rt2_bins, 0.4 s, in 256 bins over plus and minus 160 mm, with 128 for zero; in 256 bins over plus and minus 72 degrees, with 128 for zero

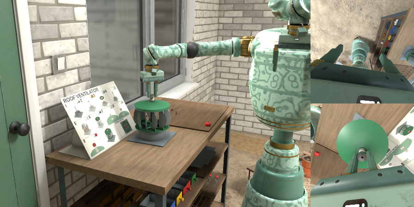R 588 -376 231, -1 -1 -100, 97 -24 -1, 25. L 421 260 433, 0 0 -100, 42 -91 0, 110. Base. Camera 1428 859 621, -55 -79 -28, -82 57 0

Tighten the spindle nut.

0 128 127 128 128 128 160 168 128 128 128 128 128 128 0 128 128 128
